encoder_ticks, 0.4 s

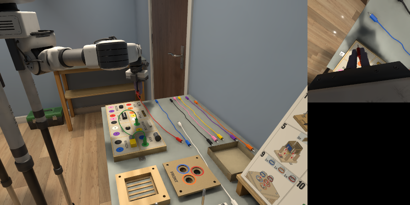R joints 48 97 -96 123 -89 77 24, 646 103 891, 5 6 -100, 77 -63 1, 12. Torso joints 645. Base. Camera 455 -869 1285, 25 87 -43, 96 -28 -3
2598,3154,959,3451,1033,2927,2321,12,645,0,0,2048

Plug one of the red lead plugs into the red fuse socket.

2523,3190,942,3398,1154,3036,2454,0,645,0,0,2048
